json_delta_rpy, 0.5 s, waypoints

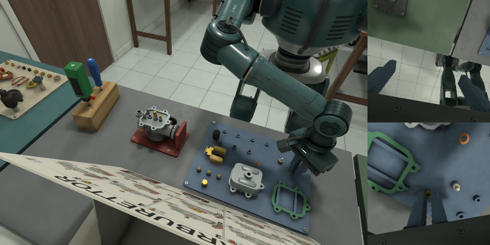R 449 60 25, 1 0 -100, -72 -69 -1, 10. L 331 366 308, 0 0 -100, 0 -100 0, 110. Base. Camera 861 -113 563, -63 -25 -73, -37 93 0

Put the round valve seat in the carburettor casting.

{"right": {"position": {"x": 0.8, "y": -63.6, "z": 64.4}, "rotation": {"roll": 0.1, "pitch": 0.2, "yaw": -6.2}, "grip": 0.00}, "left": {"position": {"x": -0.1, "y": -0.3, "z": 0.2}}}
